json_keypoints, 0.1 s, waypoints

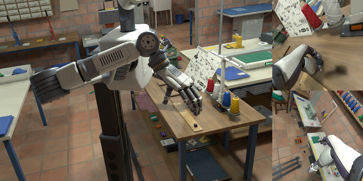R 359 -420 561, 0 -1 -100, 96 -29 0, 96, tips 15 -12 123, 21 106 124, 4 106 125, -13 107 122, -28 104 102. L 287 541 26, 1 0 -100, -25 -97 0, 21, tips 15 -28 124, 24 -64 125, 6 -64 125, -10 -40 62, -21 -40 56. Base. Camera 471 -1135 976, -31 84 -44, 95 30 -10
{"right": {"points": [358.8, -419.0, 680.8, 303.1, -402.7, 560.8, 414.1, -436.6, 560.8], "thumb": [15.0, -12.0, 123.1], "index": [21.1, 105.7, 124.2], "middle": [4.0, 106.3, 125.3], "ring": [-12.5, 106.7, 121.6], "little": [-28.1, 104.4, 102.2]}, "left": {"points": [286.0, 541.7, 146.2, 281.8, 521.2, 26.2, 291.9, 561.2, 26.1], "thumb": [14.5, -27.5, 124.0], "index": [23.6, -63.8, 125.5], "middle": [6.0, -63.8, 124.9], "ring": [-10.1, -40.0, 62.1], "little": [-21.0, -39.7, 55.9]}, "base": [0.0, 0.0, 0.000]}

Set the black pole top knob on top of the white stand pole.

{"right": {"points": [359.1, -419.0, 680.6, 303.5, -402.7, 560.5, 414.4, -436.6, 560.6], "thumb": [14.9, -12.0, 123.1]}, "left": {"points": [286.2, 541.6, 169.2, 283.6, 527.9, 49.2, 290.3, 554.2, 49.1], "thumb": [15.8, -38.5, 121.1], "index": [23.1, -57.7, 123.6], "middle": [6.0, -57.8, 122.9], "ring": [-10.1, -41.0, 58.3], "little": [-21.0, -39.7, 53.9]}, "base": [0.2, -0.6, 0.000]}
